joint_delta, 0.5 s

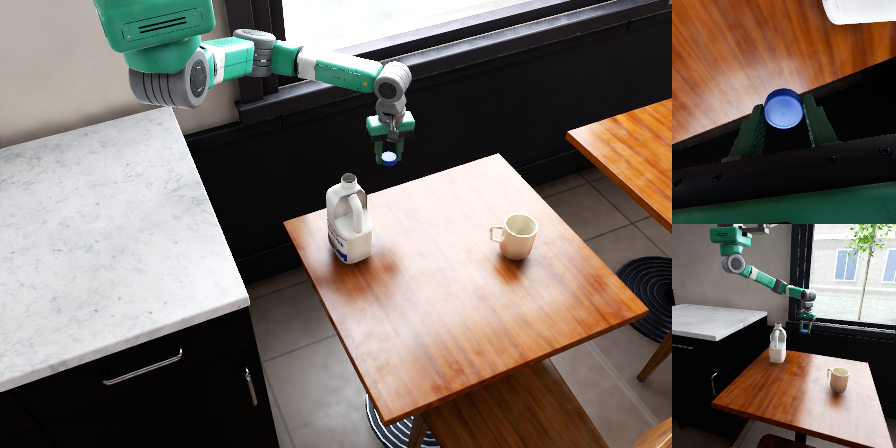R joints -53 67 96 98 -67 -88 -125, 487 16 936, -1 0 -100, -98 19 1, 41. Torso joints 253. Base. Camera -102 -1068 1969, 26 64 -72, 92 -40 -3

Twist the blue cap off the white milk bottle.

R530407549352586607500490 B500500500
